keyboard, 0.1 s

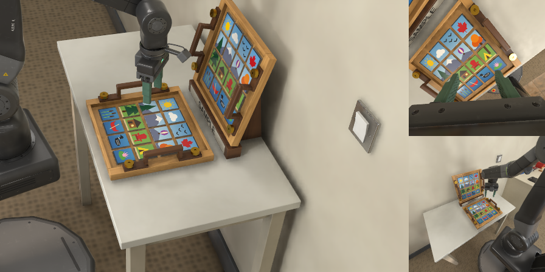R -60 990 1258, 1 100 -1, -32 0 -95, 65. Base. Camera 2019, 5 67 74, 100 -8 0

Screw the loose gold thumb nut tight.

> a21 r1 w8 q8 z40
